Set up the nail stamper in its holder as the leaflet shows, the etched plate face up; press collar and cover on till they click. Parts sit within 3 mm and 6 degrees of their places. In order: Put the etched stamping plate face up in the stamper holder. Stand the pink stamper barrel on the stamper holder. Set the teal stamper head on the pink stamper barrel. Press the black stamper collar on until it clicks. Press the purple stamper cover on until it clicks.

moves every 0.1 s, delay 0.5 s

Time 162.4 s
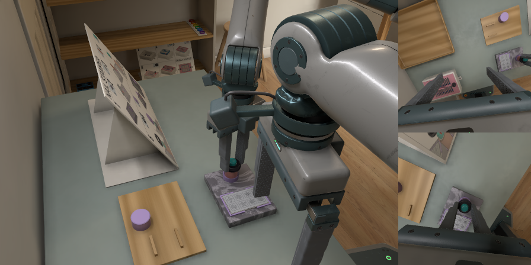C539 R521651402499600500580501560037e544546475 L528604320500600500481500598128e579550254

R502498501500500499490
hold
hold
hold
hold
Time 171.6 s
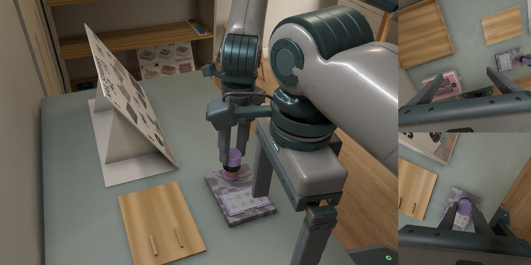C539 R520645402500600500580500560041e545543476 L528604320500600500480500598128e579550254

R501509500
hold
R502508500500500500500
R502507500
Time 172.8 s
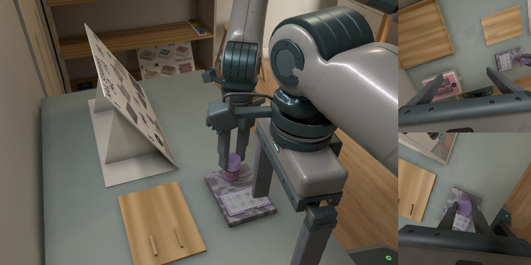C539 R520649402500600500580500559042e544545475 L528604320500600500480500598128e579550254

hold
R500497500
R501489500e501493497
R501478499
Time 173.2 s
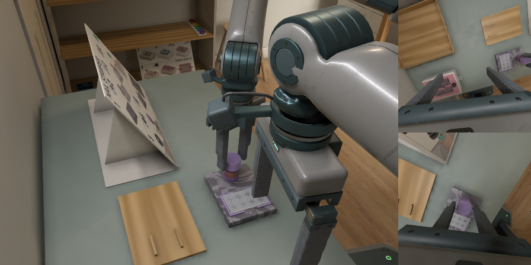C539 R521649402500600500580500559057e545545476 L528604320500600500480500598128e579550254

R501463499
R501452500
R501446500
R502447500e511473503
R501454500e509477501
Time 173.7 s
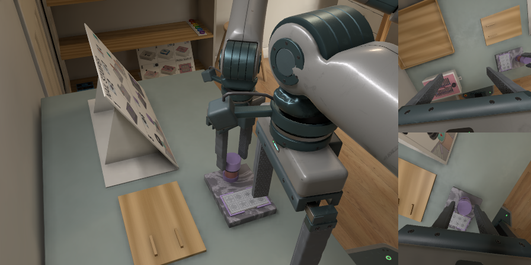C539 R520648402500600500580500559057e545545476 L528604320500600500480500598128e579550254

R501464500
R501477500
hold
hold
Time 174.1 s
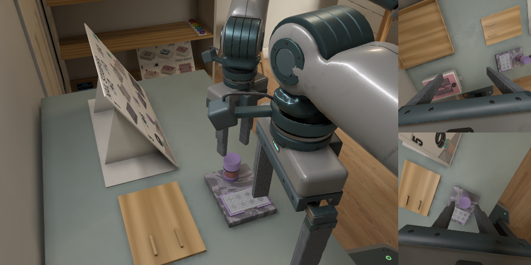C539 R520634402500600500580501559057e548538478 L528604320500600500480500598128e579550254

hold
hold
hold
hold
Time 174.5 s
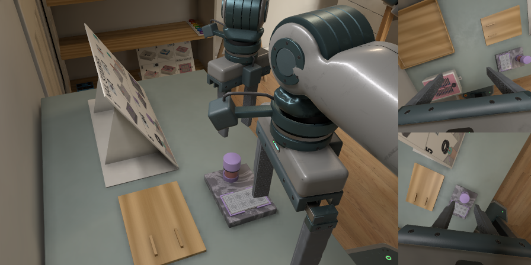C539 R520622402500600500580500559057e551531478 L528604320500600500480500598128e579550254

hold
hold
hold
hold
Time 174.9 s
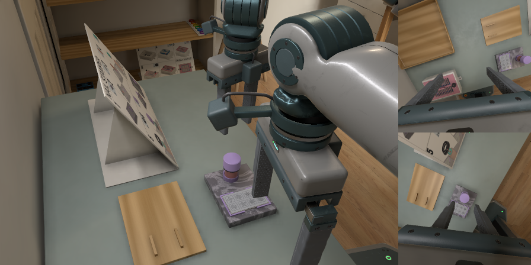C539 R520621402500600500580500559057e551531478 L528604320500600500480500598128e579550254

hold
hold
hold
hold
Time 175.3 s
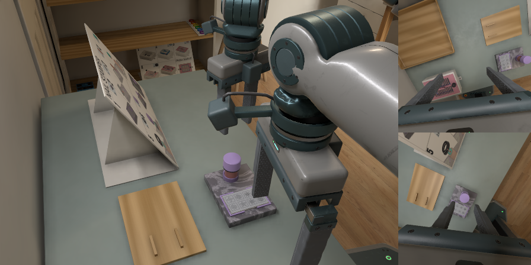C539 R520621402500600500580500559057e551531478 L528604320500600500480500598128e579550254

done
